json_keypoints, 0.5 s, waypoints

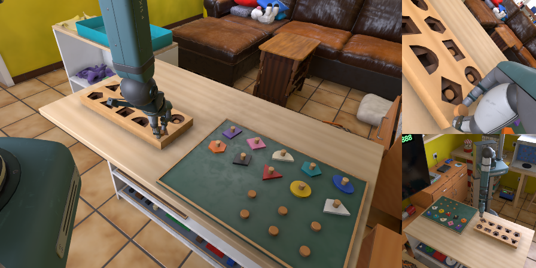R 470 -232 67, -1 0 -100, 86 -52 0, 10, tips 15 28 124, 15 62 125, 7 44 71. Base. Camera -133 -208 559, 74 -18 -64, -20 -98 5
{"arm": {"points": [471.0, -232.1, 186.8, 457.6, -224.5, 66.9, 483.2, -239.9, 66.8], "thumb": [15.0, 28.1, 124.5], "index": [15.4, 61.8, 125.1], "middle": [6.8, 44.1, 71.0]}, "base": [0.0, 0.0, 0.000]}

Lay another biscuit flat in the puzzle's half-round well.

{"arm": {"points": [564.2, -178.0, 183.4, 552.4, -173.0, 63.3, 576.7, -182.4, 63.4], "thumb": [15.0, 30.8, 123.9], "index": [16.0, 58.7, 124.6], "middle": [6.7, 44.0, 70.7]}, "base": [0.2, 0.0, 0.001]}
